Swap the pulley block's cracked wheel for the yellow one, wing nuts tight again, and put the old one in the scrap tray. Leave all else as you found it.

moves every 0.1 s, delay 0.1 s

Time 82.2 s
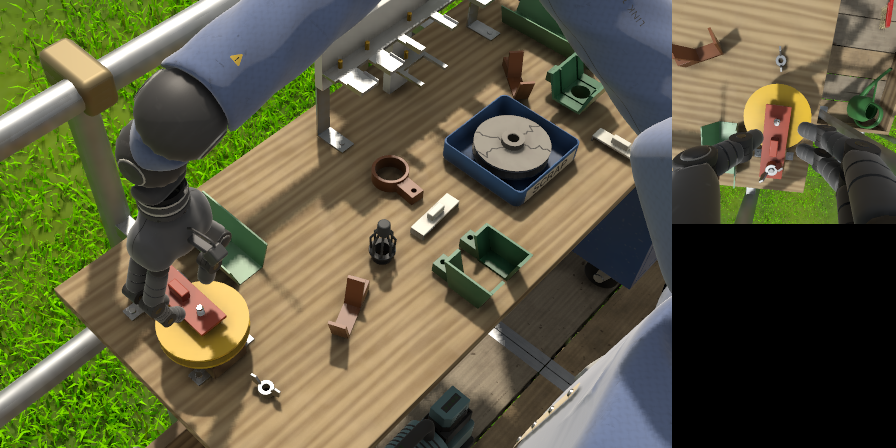C553 R455734398499600501436500424039t500465677i515526678m485527678e541612458

R545506470499496499500t500507498i500492498m500493499e509499508
R541517472499496499500t500505500i500496500m500496500e501506508
R534530477500496499500e492515507
R521541485500496499500t500503501e484522507
R510544491499497499500t500502500e480526506
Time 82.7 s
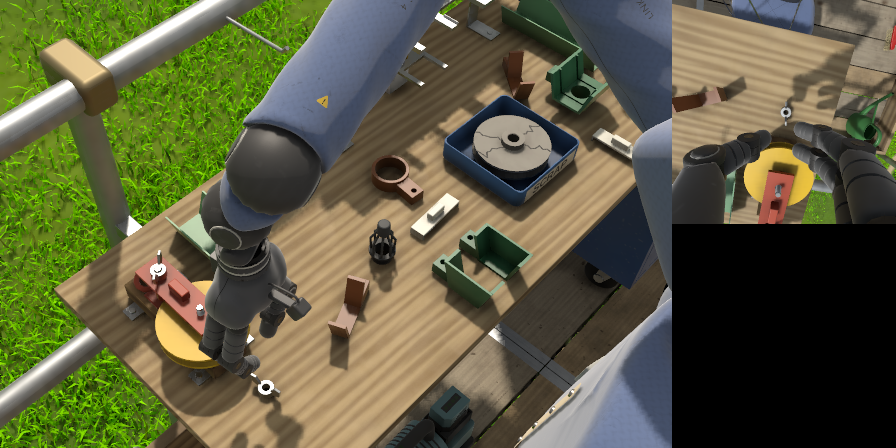C553 R474746386499600501442500419027t500473677i515522678m485522678e540616461

R504535496499498499500t500510497i500492498m500492498e484522505
R502523499t500501500i500499500m500501500
R501510499t500501500i500501500m500501500
R500502498m500504501
hold
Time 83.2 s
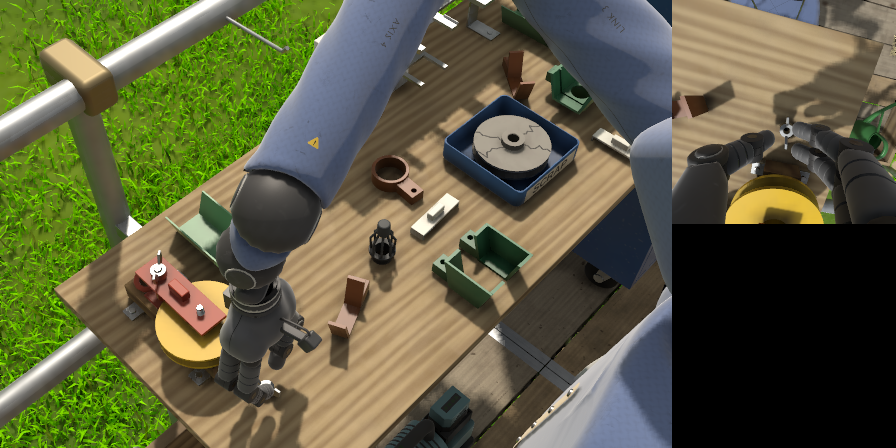C553 R475757385500600500443500418023t500476676i515521678m485522677e535622462

hold
R500505499
R500511498
R500513498
R500511499
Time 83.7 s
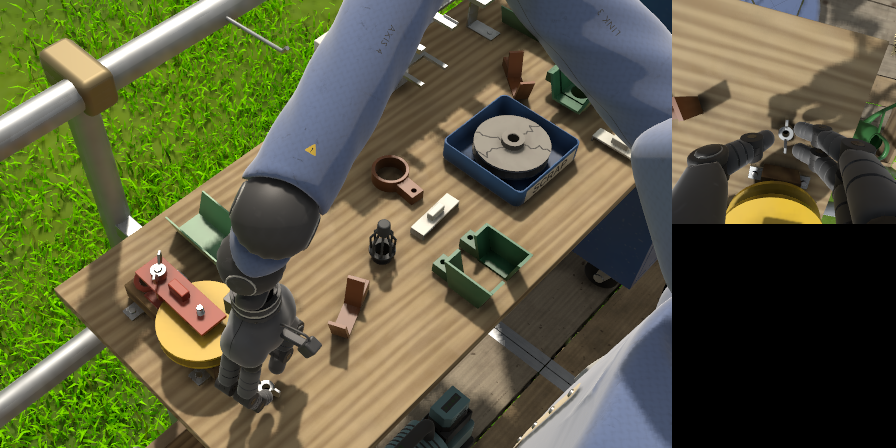C553 R475761385500600500443500418024t500476676i515522678m485522678e533625462

R500509499
R500508499
R500505499
hold
Rt500503500i500496500m500496500
hold
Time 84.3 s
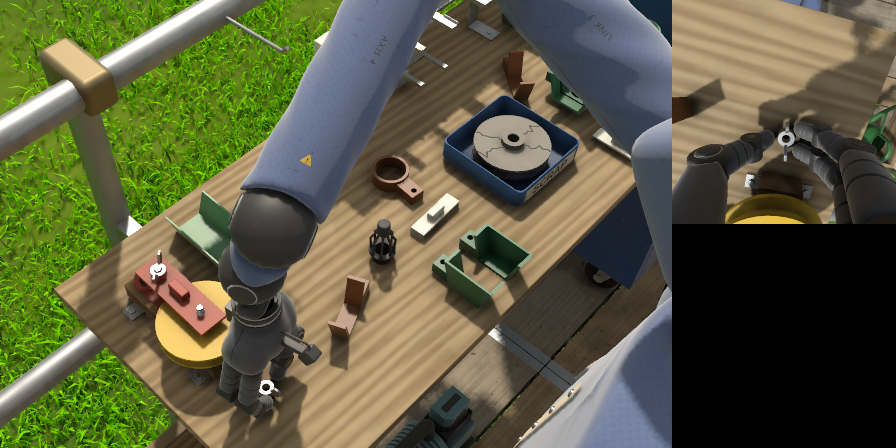C553 R475764385500600500443500418024t500476676i515522678m485522678e531627463

hold
Rt500504500i500496500m500496500
Ri500496500m500496500
Ri500496500m500496500
Rt500504500i500496500m500496500
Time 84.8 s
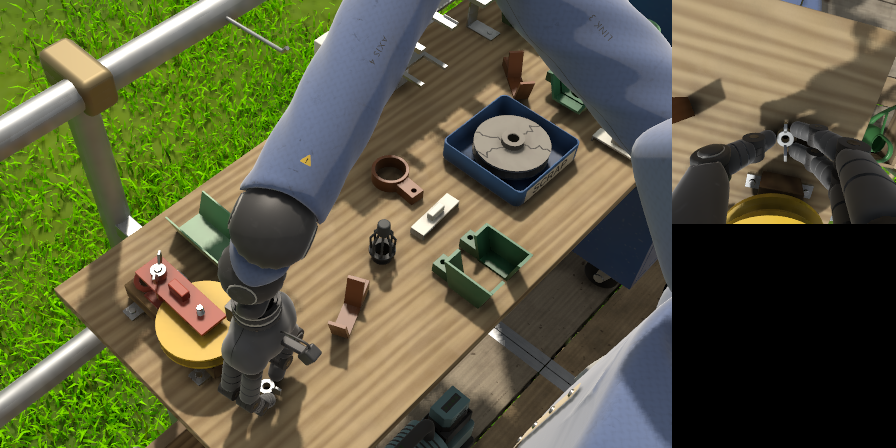C553 R475764385500600500443500418016t500478676i515517678m485517678e531627463

Ri500496500m500496500
Rt500499500i500501500m500495500
Rt500501500i500499500m500499500
Rt500505498i500497498m500498498
R500503498t500509497i500494498m500496498
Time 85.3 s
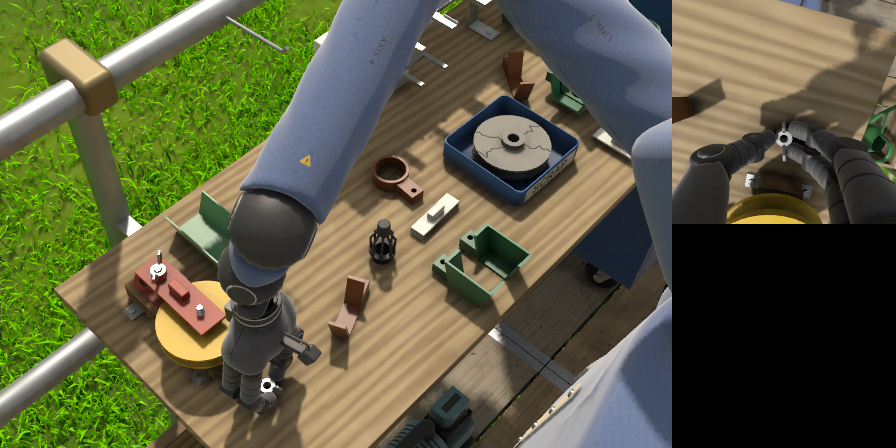C553 R475764385500600501443500418014t500478676i515515678m485514678e531627462

R500502498t500510497i500493498m500495498
Ri500494498
R500500498
R500499498m500495498
R500496499e503497501
